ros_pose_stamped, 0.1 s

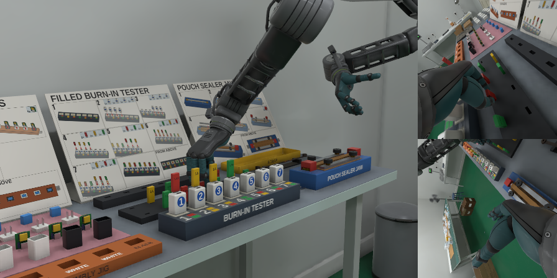R -13 -20 257, -84 54 2, 38 62 -68, 96, tips 15 -12 123, 21 106 124, 4 106 125, -13 107 122. L 331 384 51, 0 -1 -100, -37 -93 1, 7, tips 15 -32 125, 16 -64 126, 6 -43 74, -10 -40 66. Base. Camera -150 1523 391, 37 -91 -18, -93 -37 0
right_pose: {position: {x: -0.0133, y: -0.0205, z: 0.2568}, orientation: {x: -0.429, y: -0.554, z: 0.065, w: 0.711}}
right_gripper: {position: 0.0960}
right_thumb: {thumb_x: 0.0149, thumb_y: -0.0121, thumb_z: 0.1231}
right_index: {index_x: 0.0211, index_y: 0.1057, index_z: 0.1242}
right_middle: {middle_x: 0.0039, middle_y: 0.1064, middle_z: 0.1253}
right_ring: {ring_x: -0.0125, ring_y: 0.1067, ring_z: 0.1216}
left_pose: {position: {x: 0.3310, y: 0.3843, z: 0.0510}, orientation: {x: 0.983, y: -0.186, z: 0.000, w: 0.004}}
left_gripper: {position: 0.0070}
left_thumb: {thumb_x: 0.0152, thumb_y: -0.0316, thumb_z: 0.1246}
left_index: {index_x: 0.0156, index_y: -0.0640, index_z: 0.1256}
left_middle: {middle_x: 0.0061, middle_y: -0.0431, middle_z: 0.0737}
left_ring: {ring_x: -0.0100, ring_y: -0.0400, ring_z: 0.0655}
base: {forward: 0.0000, left: 0.0000, turn_left: 0.000}

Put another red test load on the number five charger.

right_pose: {position: {x: -0.0131, y: -0.0205, z: 0.2567}, orientation: {x: -0.429, y: -0.554, z: 0.065, w: 0.711}}
right_thumb: {thumb_x: 0.0149, thumb_y: -0.0120, thumb_z: 0.1231}
right_index: {index_x: 0.0211, index_y: 0.1056, index_z: 0.1242}
right_middle: {middle_x: 0.0039, middle_y: 0.1063, middle_z: 0.1253}
right_ring: {ring_x: -0.0126, ring_y: 0.1067, ring_z: 0.1216}
left_pose: {position: {x: 0.3310, y: 0.3844, z: 0.0511}, orientation: {x: 0.983, y: -0.186, z: 0.000, w: 0.003}}
left_gripper: {position: 0.0000}
left_thumb: {thumb_x: 0.0152, thumb_y: -0.0371, thumb_z: 0.1246}
left_index: {index_x: 0.0156, index_y: -0.0585, index_z: 0.1256}
left_middle: {middle_x: 0.0060, middle_y: -0.0432, middle_z: 0.0740}
left_ring: {ring_x: -0.0100, ring_y: -0.0400, ring_z: 0.0651}
base: {forward: 0.0001, left: 0.0002, turn_left: 0.000}
